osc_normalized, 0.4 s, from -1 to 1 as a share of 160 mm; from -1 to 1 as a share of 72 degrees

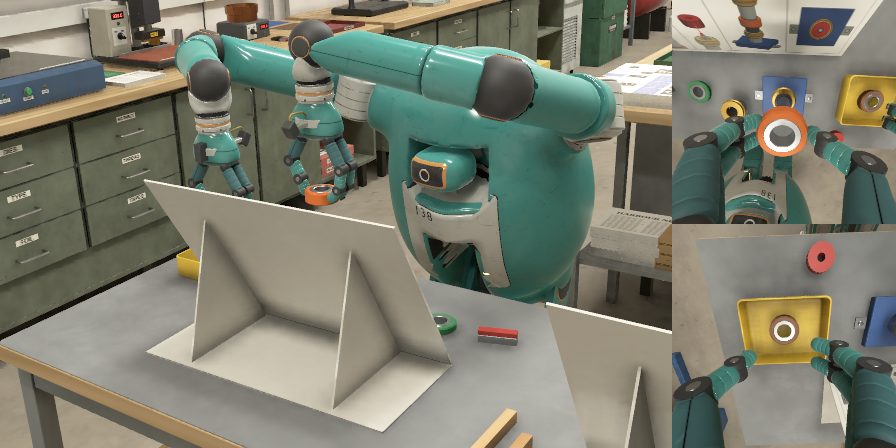R 429 -299 120, 1 1 -100, 0 100 1, 59, tips 0 -39 145, 12 37 146, -12 38 146. L 426 -79 193, 0 1 -100, -1 -100 -1, 46, tips 0 31 145, 12 -31 146, -12 -32 146. Base. Camera 1498 726 637, -76 -55 -35, -57 82 -5

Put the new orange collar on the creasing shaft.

[0.000, 0.000, 0.000, 0.000, 0.000, 0.000, 0.06, 0.000, 0.000, 0.000, 0.000, 0.000, 0.000, 0.000, 0.000, 0.000, 0.014, 0.002, -0.064, 0.000, 0.000, 0.000, 0.51, 0.000, 0.000, 0.000, 0.000, 0.000, 0.000, 0.000, 0.000, 0.000, 0.000, 0.000, 0.000]
